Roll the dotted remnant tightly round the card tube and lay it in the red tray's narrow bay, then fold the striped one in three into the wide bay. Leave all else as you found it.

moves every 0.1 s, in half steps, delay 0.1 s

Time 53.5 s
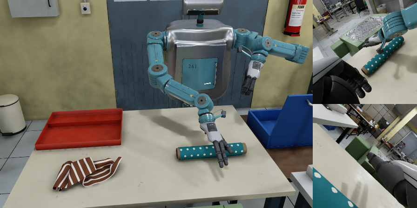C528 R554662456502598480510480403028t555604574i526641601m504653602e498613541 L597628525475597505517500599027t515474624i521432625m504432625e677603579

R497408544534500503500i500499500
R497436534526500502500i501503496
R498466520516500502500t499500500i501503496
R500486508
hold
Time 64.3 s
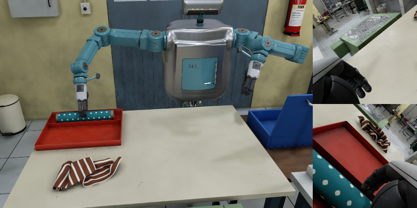C528 R408657538500600500510501400054t515513624i521581625m504581625e422588627 L597628525475597505517500599027t515474624i521432625m504432625e677603579

R512422484494504500500
R529434468490508502500
R549456443484514504500
R567476419476520506500
R581492407470524506500
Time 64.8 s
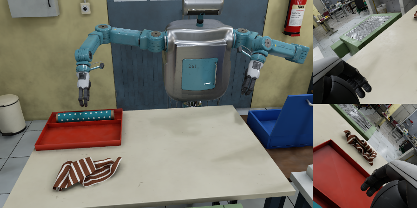C528 R417642526496599489500489401054t515512624i521581625m504581625e422585626 L597628525475597505517500599027t515474624i521432625m504432625e677603579

R585496407470524506500
R585496405468524506500t500501500i500499500
R582500401468526506500t500506500i500497500m500498500
R584504397466526507500t500501500i500499500m500499500
R586510397466526509500t500505500i500497500m500498500
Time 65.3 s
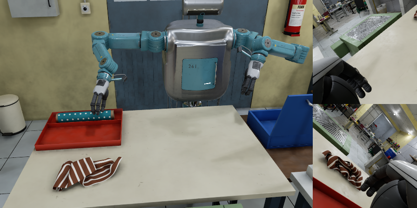C528 R439642500485592465480462410049t515516625i521579625m504580625e422594605 L597628525475597505517500599027t515474624i521432625m504432625e676603579

R586514399466526509500t500499500i501500500m500499500
R586522399466526507500t500499500e554558363
R584524399466526507500i500501500
R583522403468524508500m500501500
R573524417474522508500 L500500500
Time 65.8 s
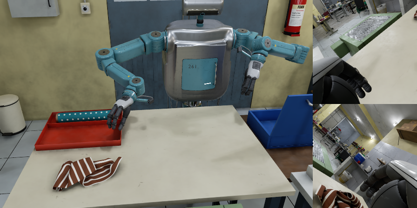C528 R461647473469577445465437431049t515515624i521579625m504579625e437610571 L597628525475597505517500599027t515474624i521432625m504432625e676603579

R553516439480516506500
R531510464488510504500
R512504484
hold
R498502500500500500500
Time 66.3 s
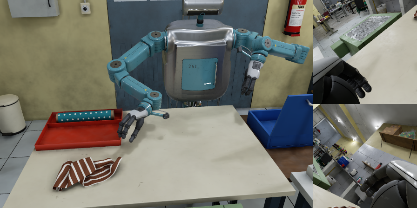C528 R469649463462571440462429441050t515515624i521579625m504580625e449616560 L597628525475597505517500599027t515474624i521432625m504432625e676603579

hold
hold
R496508492
R492516484
R486530472e518504488
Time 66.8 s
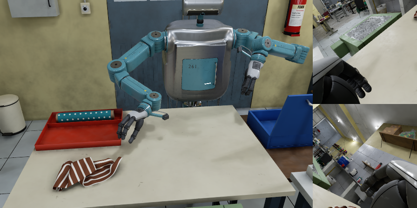C528 R468650462462571440462429441050t515515624i521579625m504580625e450617560 L597628525475597505517500599027t515474624i521432625m504432625e676603579

R481542462
R479544460
R479544464
R482536470
R486528476500500500500
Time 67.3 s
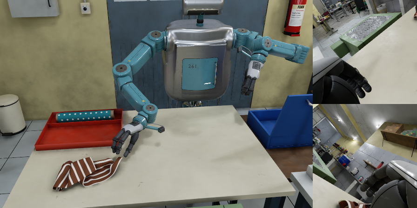C528 R463661452462571441461429441050t515515624i521579625m504580625e457621556 L597628525475597505517500599027t515474624i521432625m504432625e676603579

R488522482
R492516488
R496508494
hold
hold
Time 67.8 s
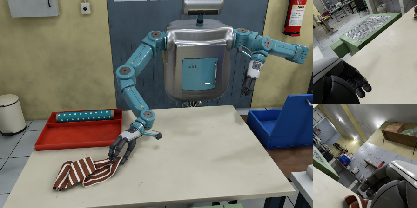C528 R461665450462571441461429441050t515515624i521579625m504580625e460622555 L597628525475597505517500599027t515474624i521432625m504432625e676603579

Rt500502500i500498500m500499500
Rt500505500i500495500m500495500
hold
Rt500505500i500495500m500495500
Rt500504500i500495500m500495500
Rt500504500i500495500m500495500
Rt500504500i500495500m500495500
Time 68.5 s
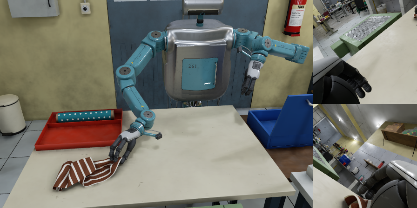C528 R461665450462571441461429441035t515521625i521571625m504572625e460622555 L597628525475597505517500599027t515474624i521432625m504432625e676603579

Rt500504500i500495500m500495500
Rt500505500i500495500m500495500
Rt500505500i500495500m500495500
Rt500505500i500495500m500495500
Rt500505500i500495500m500495500
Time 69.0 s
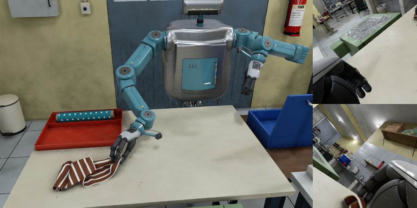C528 R461665450462571441461429441022t515528625i521564626m504564625e460622555 L597628525475597505517500599027t515474624i521432625m504432625e676603579

Rt500505500i500494500m500495500
Rt500505500i500494500m500495500
Rt500505500i500494500m500495500
Rt500505500i500494500m500495500
Rt500505500i500494500m500495500
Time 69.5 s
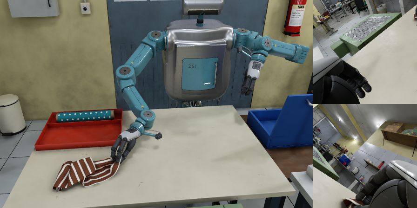C528 R461665450462571441461429441007t516535625i521556626m504557625e460622555 L597628525475597505517500599027t515474624i521432625m504432625e676603579

Rt499505500i500494500m500495500
Rt499506500i500493499m500495500
Rt500506500i500494498m500495500
Rt500508499m500495500
Rm500498499
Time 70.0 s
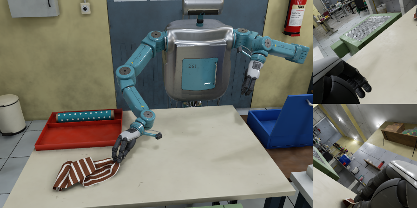C528 R461665450462571441461429441000t515539626i522551626m504551626e460622555 L597628525475597505517500599027t515474624i521432625m504432625e676603579

Rt502519492i498488495m501494496
Rt504531486i497479491m501490494
Rt505536481i497475487m501488493
hold
hold
hold
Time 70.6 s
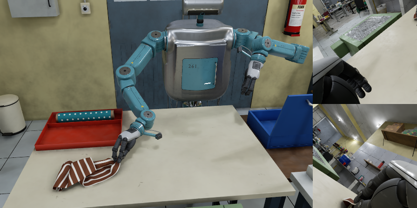C528 R461665450462571441461429441000t514541625i521549625m505551626e460622555 L597628525475597505517500599027t515474624i521432625m504432625e676603579

R502494500
R502486500
R502474502
R504464504
R510450506502502500500
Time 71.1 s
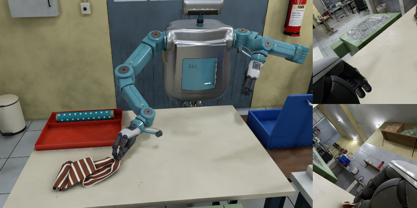C528 R462660450462571441461429441000t514541625i521549625m505551626e458620555 L597628525475597505517500599027t515474624i521432625m504432625e676603579

R512436506502506498500e488468494
R518424508502512496500e494464490
R520418512504516496500e502466486
R526410514506522496500e516466480
R528404516506528494500e530462472
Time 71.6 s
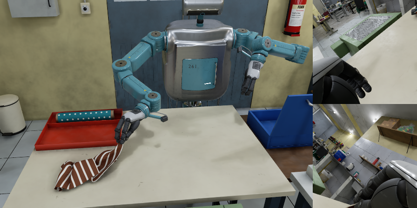C528 R466640453457573447453432444000t514541625i521549625m505551626e457612553 L597628525475597505517500599027t515474624i521432625m504432625e676603579

R532400518508530492500e541458465
R534400517508532492500e551454465 Lt500504500i500496500m500496500
R534400519508532492500e557450465 L498500500t500509500i500491500m500491500
R536402521508532494500e565448467 L496498498500500502500
R542406525506526494500e562448473 L492496494500498506500
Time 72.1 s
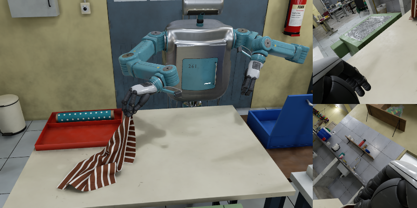C528 R475614459451580466434440456000t514541625i521549625m505551625e471600544 L597628525474596505517500599040t515481624i521425625m504425625e676603579

R548414527506520494500e556446481 L488492490500496508500
R546430529506514494500e546456487 L486492490500496508500
R546444529504508496500e534446493 L484490488500496510500
R548450529502506496500e524404506 L482488484500494510500
R559444537502504494500e526372518 L476486482500492514500
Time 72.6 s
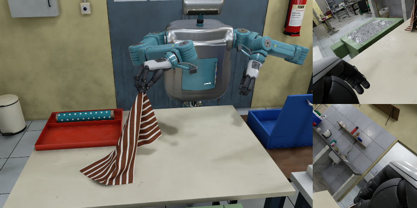C528 R488596466451583474426445461000t514541625i521549625m505551625e481583542 L592626522466594504513501599044t515483624i521423625m504423625e674603577

R563440547504502494500e536376525 L470484478500490518500
R571440551506500494500e544394531 L468482476500490520500
R571438551504500492500e554408531 L468480476500490518500
R573438551504502492500e559420537 L468480476500490518500
R575440551504500492500e563430539 L468480476500490520500
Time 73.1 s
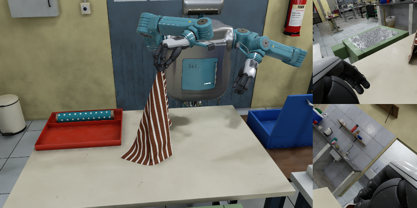C528 R506580479455586477423450461000t514541625i521549625m505551625e493556550 L584621515451587501504501600044t515483624i521423625m504423625e669605572

R575440551506500494500e565440541 L468482476500490520500
R573440551506500494500e567450541 L466484477500490520500
R571440547504500494500e569458543 L468482476500490518500
R567446545504500494500e567468543 L470484478500492516500
R557454537502500494500e561476539 L474484480498492514500
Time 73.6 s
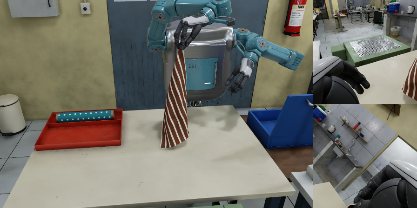C528 R525565492460590480420455459000t514541625i521549625m505551625e511543561 L574616509437578497496501600044t515483624i521423625m504423625e664607567

R544464531502500496500e550484531 L480488486500494512500
R532474522e536494521 L486492490500496510500
R520482514502500498500e524498514 L490496494500496506500
R510492506
hold
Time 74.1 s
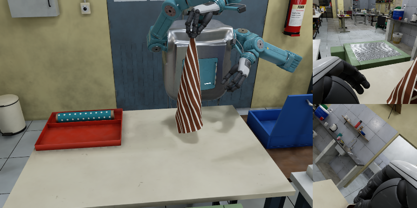C528 R533558498463591481419458459000t514541625i521549625m505551625e520541566 L571613507432573494491500600044t515483624i521423625m504423625e661608565

L500500500
hold
hold
hold
hold
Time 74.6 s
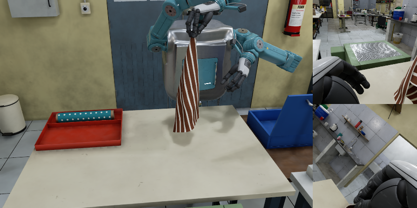C528 R533558498463591481419458459000t514541625i521549625m505551625e520541566 L571613507432573494491500600044t515483624i521423625m504423625e661608565

hold
hold
hold
hold
hold
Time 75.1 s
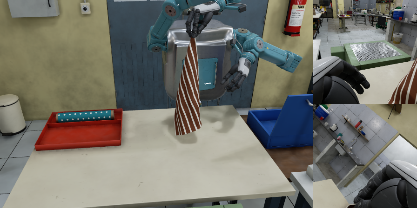C528 R533558498462591481419458459000t514541625i521549625m505551625e520541566 L571613507432573494491500600044t515483624i521423625m504423625e661608565

hold
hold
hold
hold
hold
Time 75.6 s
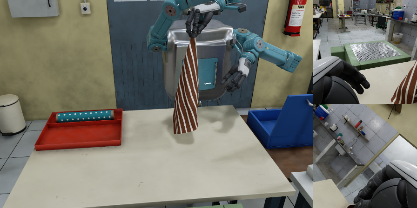C528 R533558498463591481419458459000t514541625i521549625m505551625e520541566 L571613507432573494491500600044t515483624i521423625m504423625e661608565

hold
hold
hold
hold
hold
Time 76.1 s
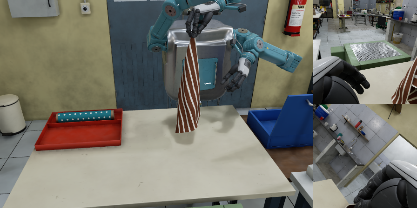C528 R533558498463591481419458459000t514541625i521549625m505551625e520541566 L571613507432573494491500600044t515483624i521423625m504423625e661608565

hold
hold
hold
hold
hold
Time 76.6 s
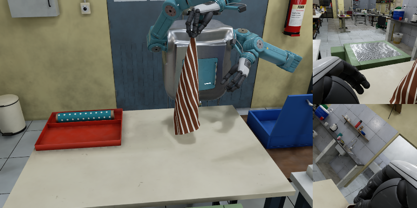C528 R533558498462591481419458459000t514541625i521549625m505551625e520541566 L571613507432573494491500600044t515483624i521423625m504423625e661608565

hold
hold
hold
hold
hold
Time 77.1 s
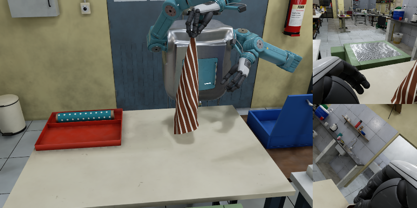C528 R533558498462591481419458459000t514541625i521549625m505551625e520541566 L571613507432573494491500600044t515483624i521423625m504423625e661608565

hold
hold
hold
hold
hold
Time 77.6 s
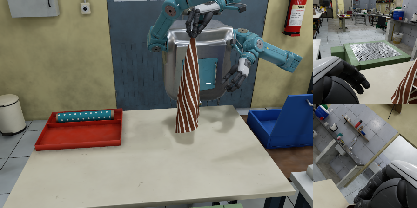C528 R533558498462591481419458459000t514541625i521549625m505551625e520541566 L571613507432573494491500600044t515483624i521423625m504423625e661608565

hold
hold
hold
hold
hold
